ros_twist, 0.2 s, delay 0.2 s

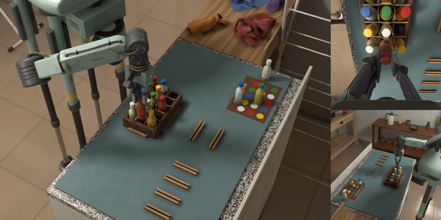R 496 -95 177, 0 0 -100, 97 25 0, 18. Base. Camera 1284 -794 1273, -46 48 -74, 73 69 0

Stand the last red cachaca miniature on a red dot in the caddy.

twist: {linear: {x: 0.000, y: 0.000, z: -0.087}, angular: {x: 0.00, y: 0.00, z: 0.00}}
gripper: {position: 0.000}
cmd_vel: {linear: {x: 0.000, y: 0.000}, angular: {z: 0.00}}
